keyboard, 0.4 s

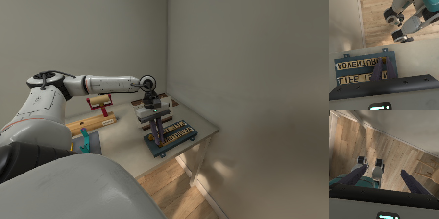R 272 224 -75, 0 100 0, 70 0 -71, 128. L -24 397 339, 16 95 -26, -85 0 -52, 13. Base. Head 45 34. Camera 450, 0 56 83, 100 0 0

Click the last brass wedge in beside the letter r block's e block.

L> z17
